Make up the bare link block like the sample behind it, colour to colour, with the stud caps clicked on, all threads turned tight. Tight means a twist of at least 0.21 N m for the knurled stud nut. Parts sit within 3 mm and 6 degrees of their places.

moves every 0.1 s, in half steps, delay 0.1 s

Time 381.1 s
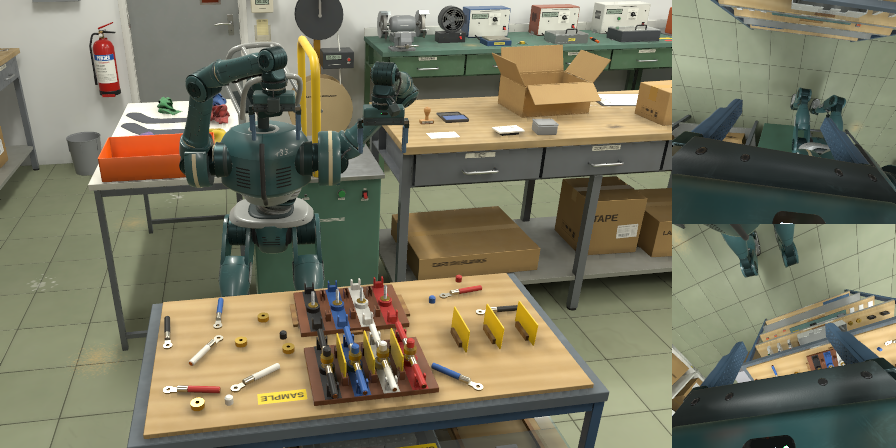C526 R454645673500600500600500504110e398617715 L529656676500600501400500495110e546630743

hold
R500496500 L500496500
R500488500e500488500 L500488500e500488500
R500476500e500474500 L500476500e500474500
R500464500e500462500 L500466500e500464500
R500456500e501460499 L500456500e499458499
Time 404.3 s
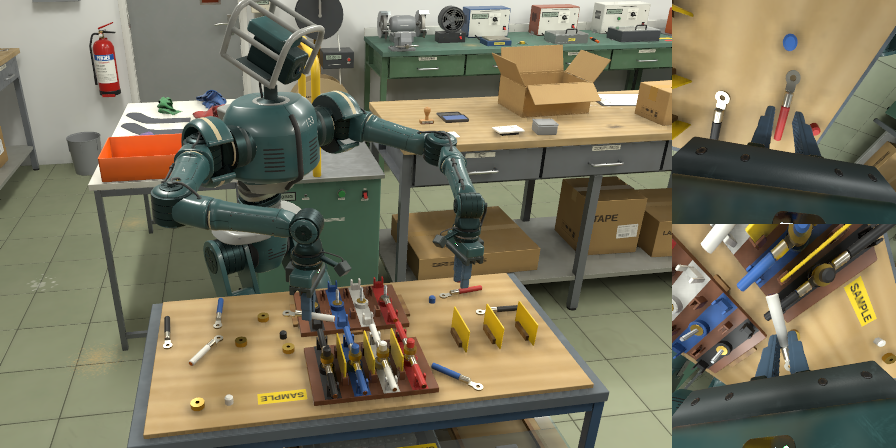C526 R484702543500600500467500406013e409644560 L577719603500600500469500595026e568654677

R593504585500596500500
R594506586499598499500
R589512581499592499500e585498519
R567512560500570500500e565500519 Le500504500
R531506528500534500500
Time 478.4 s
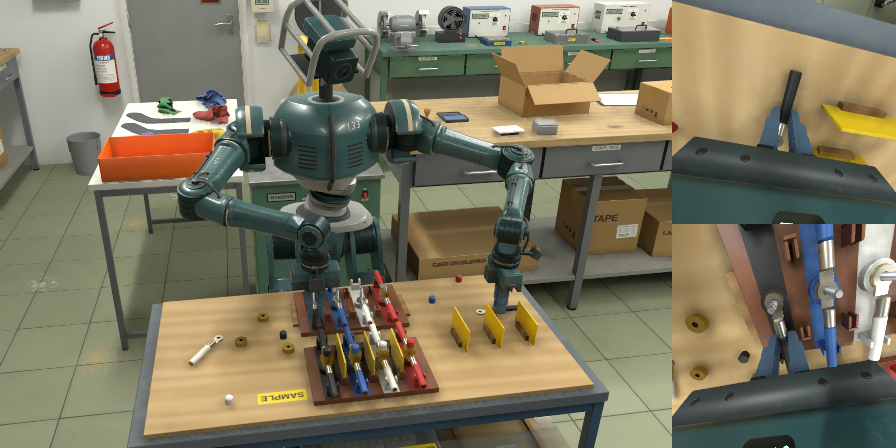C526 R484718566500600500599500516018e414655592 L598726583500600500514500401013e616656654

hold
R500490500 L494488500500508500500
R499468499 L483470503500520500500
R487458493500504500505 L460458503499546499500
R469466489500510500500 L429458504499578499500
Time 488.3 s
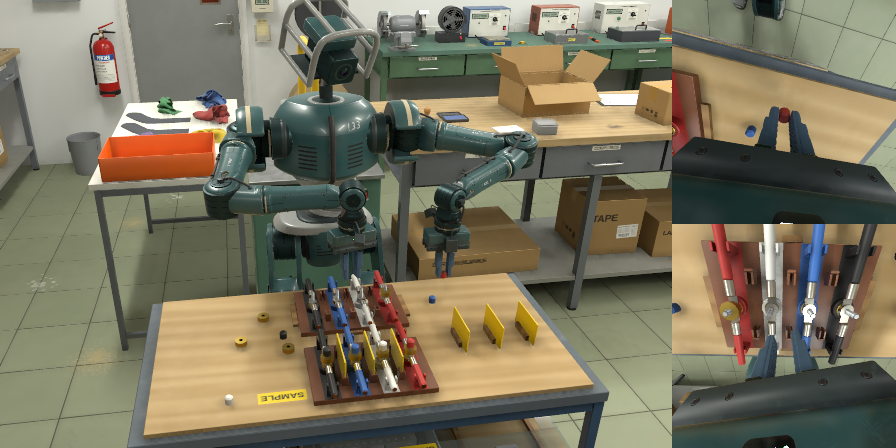C526 R504705587500600500412500452024e429653590 L564717609500600500599500517016e619649659

R440502419500396500500 L399468435e434492391
R440508419500396500500 L400470433e428490399
R441512420500398500500 L406476439
R442514422500400500500 L417480447
R444522423500400500500 L442490463
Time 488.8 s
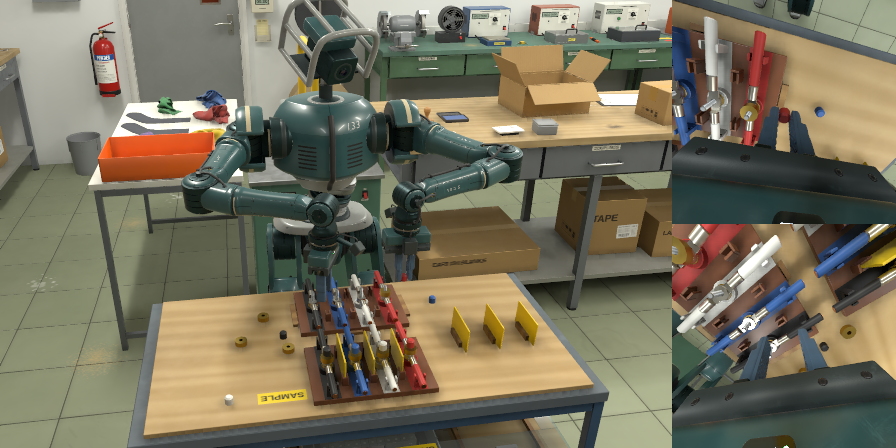C526 R488705565500600500487500401040e417651591 L537709591500600500599500517016e601648630

R442536424500400500500 L466502478
R445546427500404500500 L486504489
R448554433500410500500 L496502496
R463546450499432499500
R477530469497458500500
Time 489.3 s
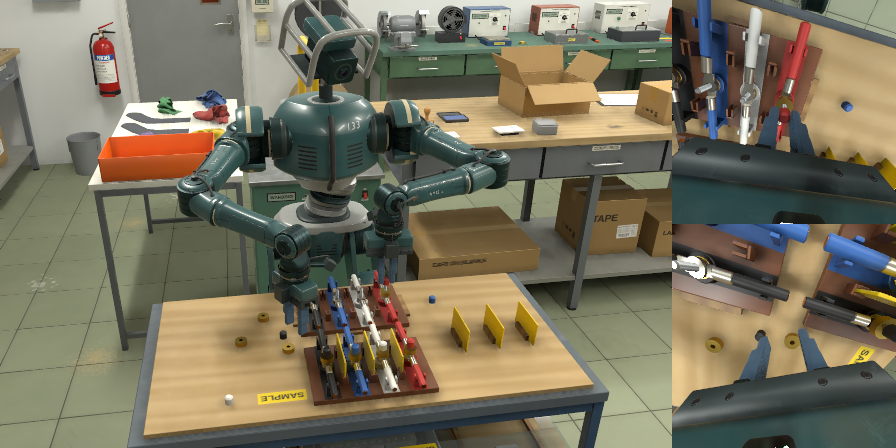C526 R473715545500600501569501428040e415654592 L528708585500600500599500517016e592648623

R490514487499480501500
R499506496
hold
hold
L500502500
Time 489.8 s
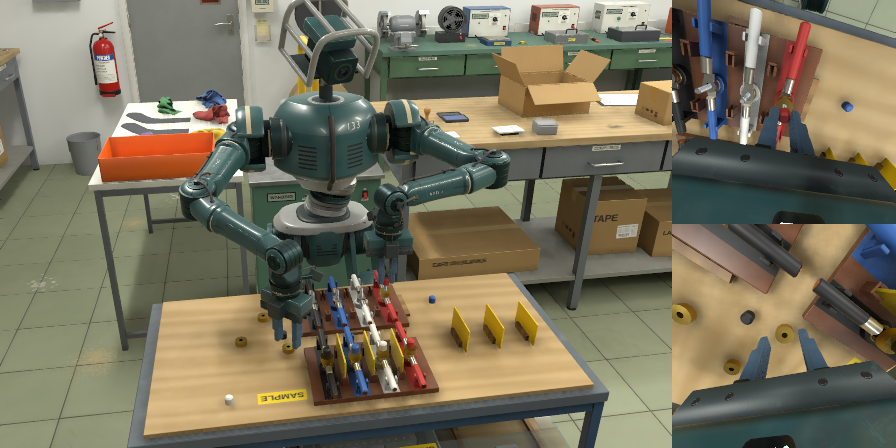C526 R470720541500600500582500443040e416655592 L528708585500600500599500517016e592648623

L500506500
L500514500
L500520500
L500514500
L500506500
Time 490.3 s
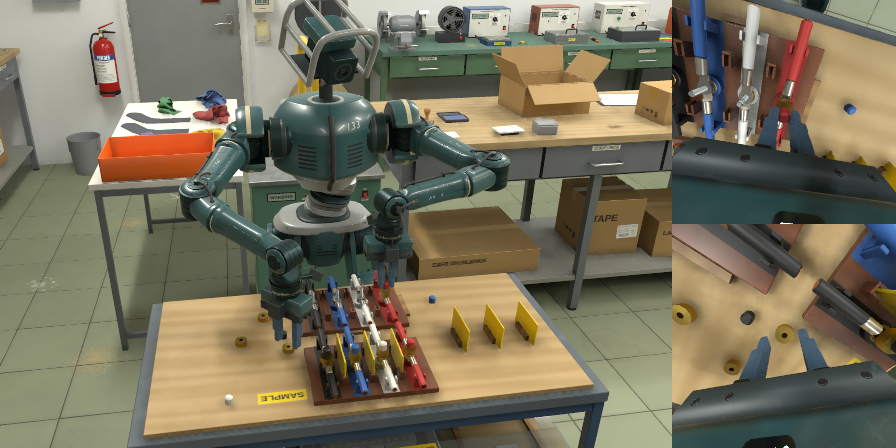C526 R470720541500600500582500443040e416655592 L528711585500600500599500517016e592649623

hold
hold
R500512500500498500500 L500502500500500500510
R500524500 L500500500500500500508
R500522500500498500500 L500492500
R500510500500498500477 L500482500
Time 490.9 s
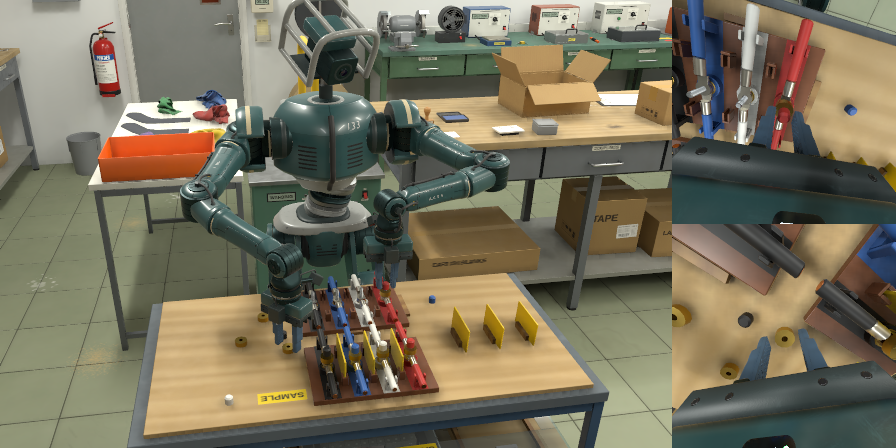C526 R470723541500600500582500443040e416656592 L528711585500600500599500517024e592650623

L500480500
L500482500
L500490500
hold
hold
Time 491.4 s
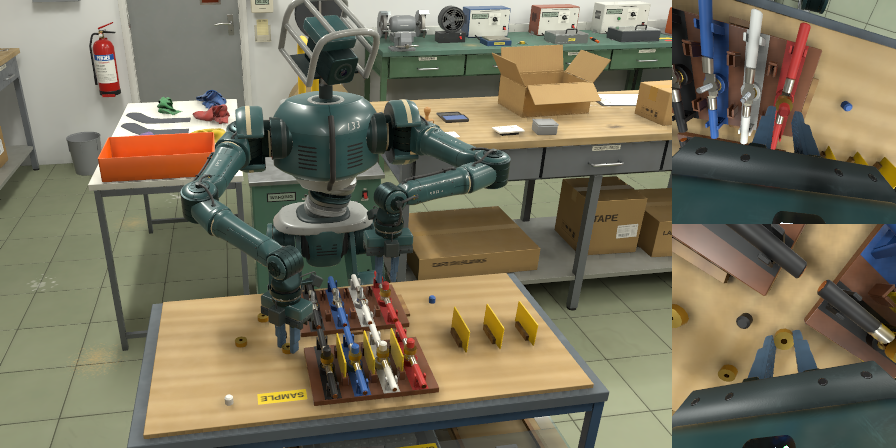C526 R470723541500600500583500444025e416657592 L528707585500600500599500517024e593648623

L500500500501500501476
hold
L500500500500500500500
hold
hold
hold
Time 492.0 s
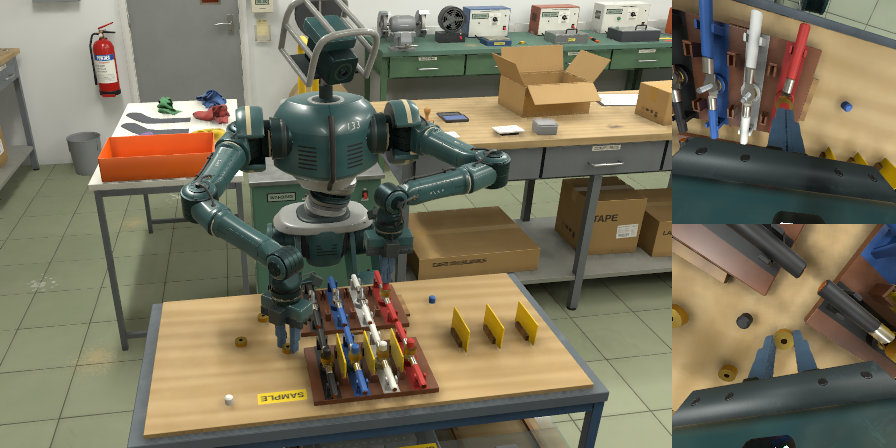C526 R470723541500600500583500444025e416657592 L528707585500600500599500517000e593648623

L500504500
L500512500
L500518500
L500520500
L500528500
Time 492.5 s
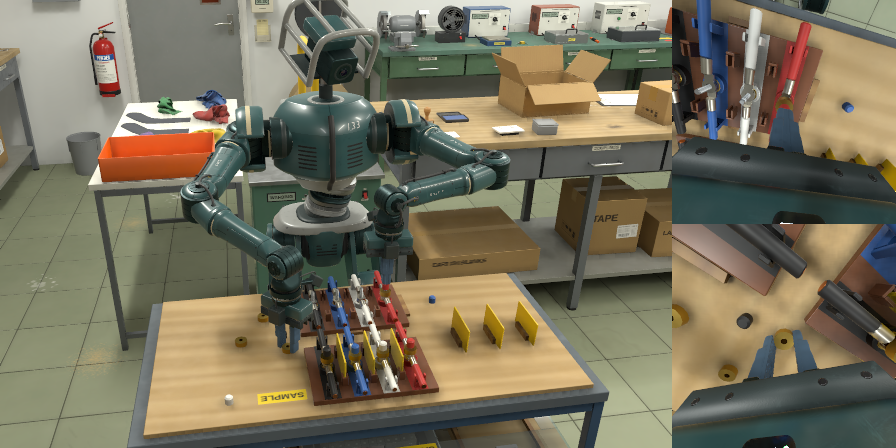C526 R470723541500600500583500444025e416657592 L527708585500600500599500517000e593649623

L500536500
L501540501
hold
hold
hold
hold
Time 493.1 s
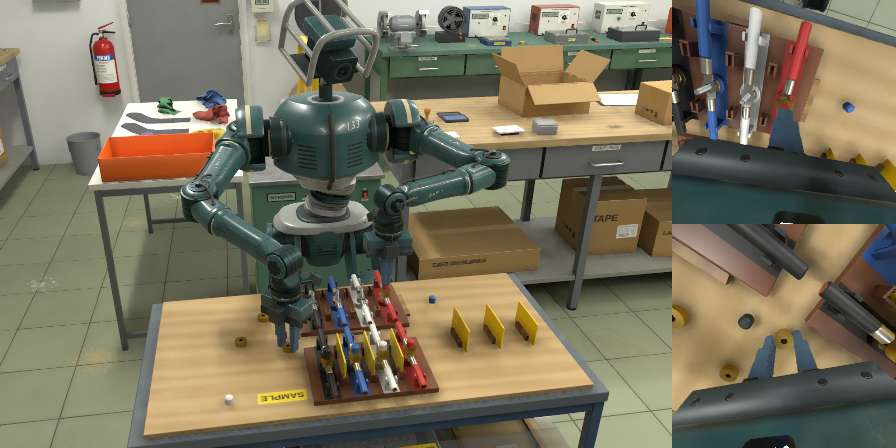C526 R470723541500600500583500444025e416657592 L527709585500600499599500517000e593649623

R501504493
hold
hold
hold
R504482501500496500500 L501512501e499494499
R513460510500484500500 L503486500503498500500
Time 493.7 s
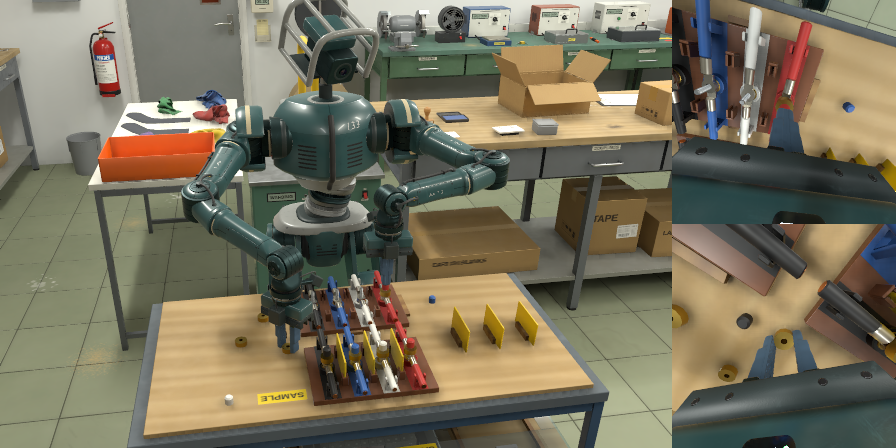C526 R470723541500600500583500444025e416657592 L527709585500600499599500517000e592648623

R534440531501456499500 L508460497501492499500
R556430554501430499500 L521442495500478500521
R569442570500412500500 L551462485500444500500
R576462574500402500500 L582490473500410500500
R579476577501398501500 L597504469501392501500
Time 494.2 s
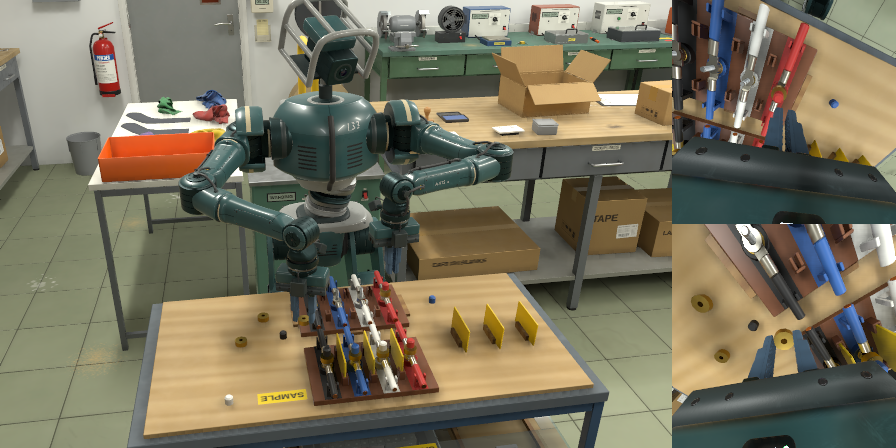C526 R480709551500600500599500489025e417651591 L533700584500600500593500537010e595644625

R577482578501398501500 L600506469501388501500e540498539
R576486577500400500500 L601508468500388500500e532494534
R575490575501402499500 L600508466500388500500
R573494571501406499500 L600508466500386500500
R566496564501416499500 L601508468500386500500
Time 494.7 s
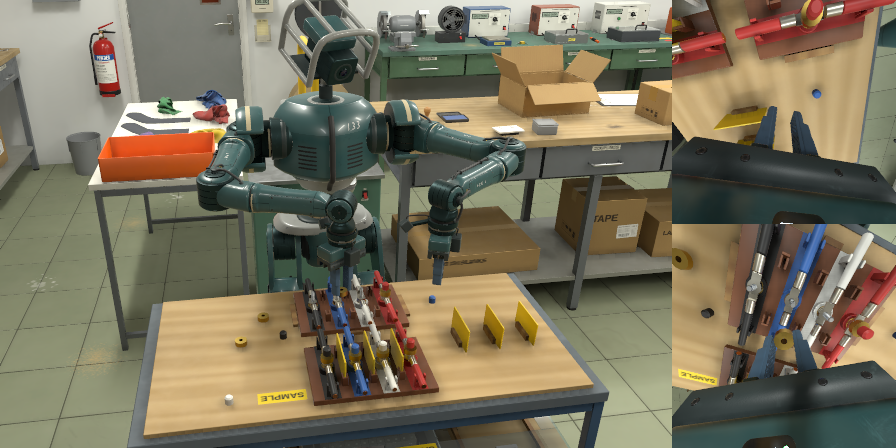C526 R501704572500600500566500575025e428648589 L560701575500600500515500599021e605644635

R543506545500442500500 L601508468501388501500
R520516522500470500500 L600508469501388501500e509496511
R507514507500488500500 L601508468501386499500
L599510468501388499500
L594522469500392500500
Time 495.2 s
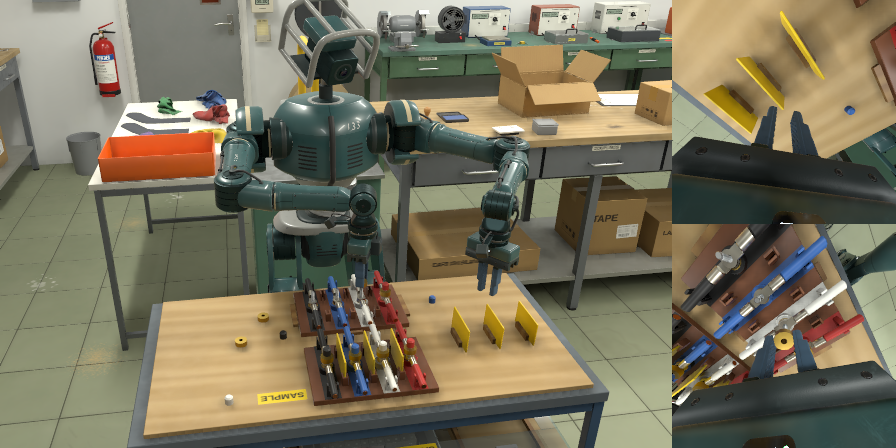C526 R512706582500600500525500597025e437649589 L590703566500600500414500551021e608646638

R500500500 L589530472500400500500
L568530479500426500500
L539524488500454500500
L517512494499478499500
hold
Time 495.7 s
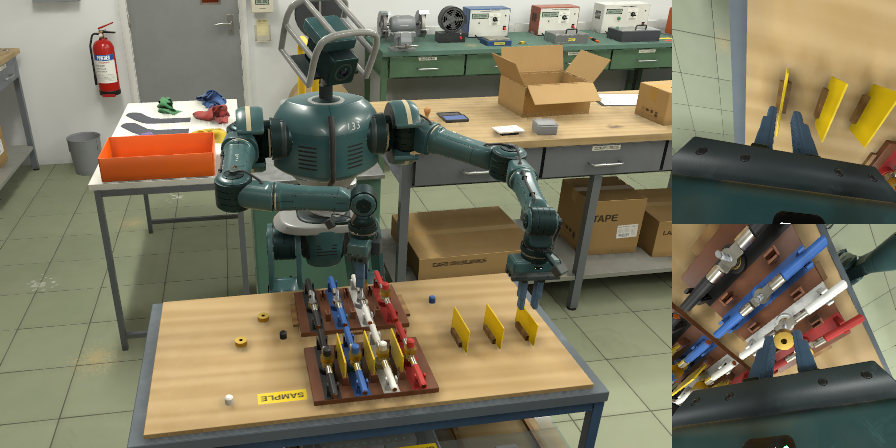C526 R512706582500600500526500597025e437649589 L608710560500600500401500484021e605649635

hold
hold
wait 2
R500500503
hold
hold
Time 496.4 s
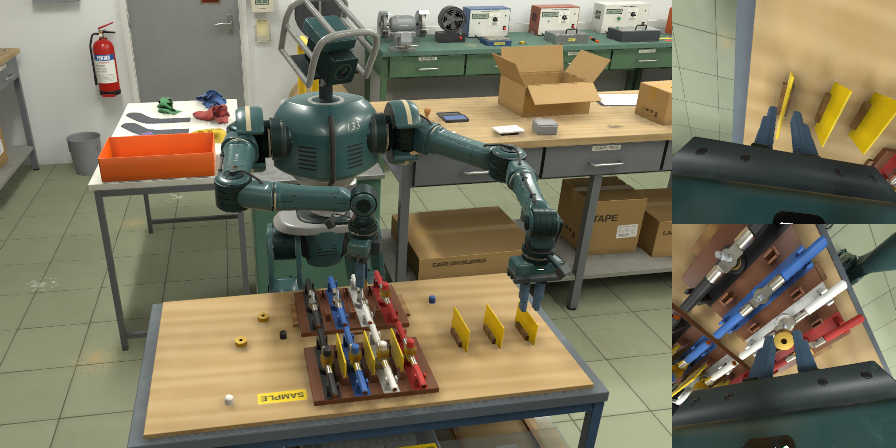C526 R512706583500600500526500597025e437649589 L608710560500600500401500483021e605649635

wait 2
R500504503
R500516503
R499526501
R500530500
R500530500500508500500
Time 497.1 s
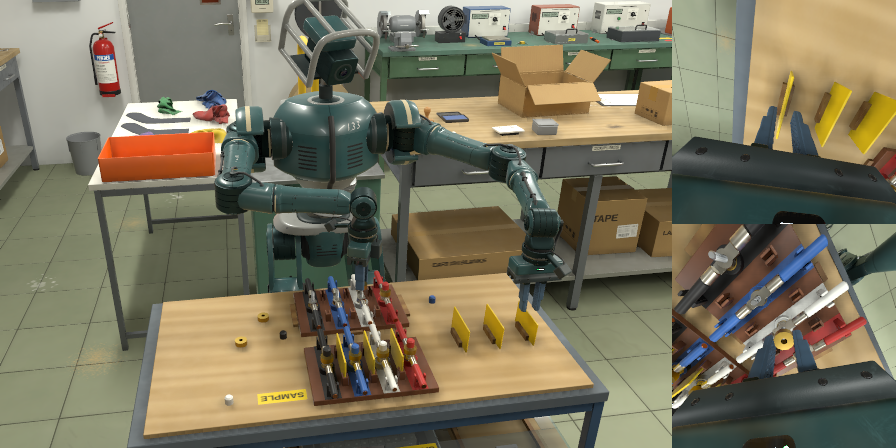C526 R512709583500600500526500597025e437651589 L608710560500600500401500483021e605649635

R500518500500550500500
R500506500500594500500
R501500501500614500500
R501500501500618500500
R501500501500620500500
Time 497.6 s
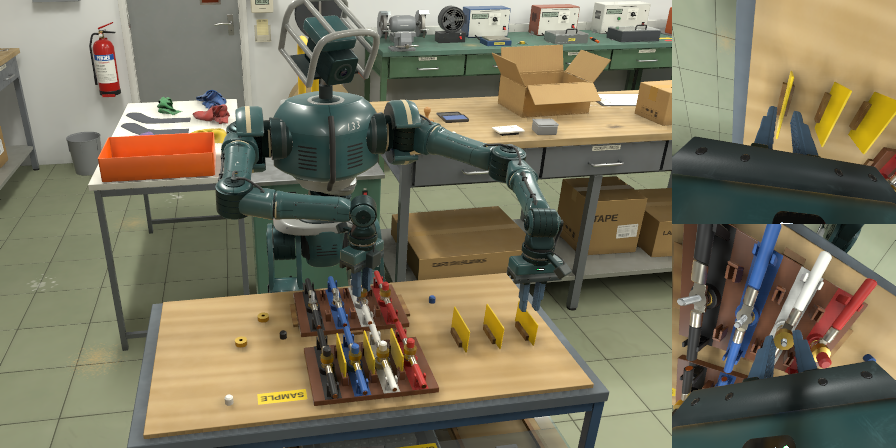C526 R512713583500600500575500567025e437654590 L608710560500600500401500483021e605649635

R501500501500620500500
R500500500500620500500
R500500500500622500500
R500500500500620500500
R500500503500620500500
